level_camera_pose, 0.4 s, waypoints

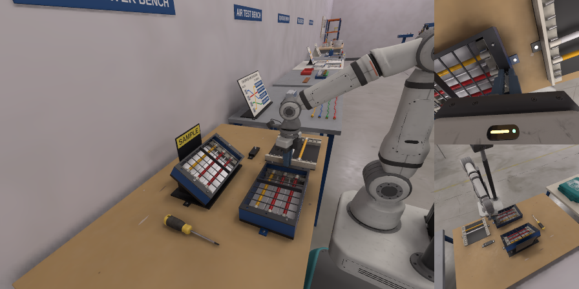R 242 458 686, 1 100 -1, 73 0 69, 8. Base. Camera 532, -4 46 89, 100 8 0
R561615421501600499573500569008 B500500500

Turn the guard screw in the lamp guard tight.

R561614421501600499599499487000
